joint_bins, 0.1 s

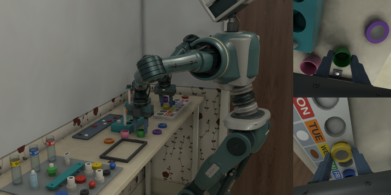R joints 93 11 -114 100 -94 81 -12, 394 -53 43, 5 -26 -96, 98 20 0, 43. L joints 101 80 -128 129 -107 67 -28, 308 329 29, 0 0 -100, -98 -19 0, 37. Torso joints 381. Base. Camera -495 1487 557, 53 -81 -26, -83 -55 -1

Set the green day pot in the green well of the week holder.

127 128 127 127 127 127 128 76 128 128 128 128 128 128 128 79 128 128 128 128
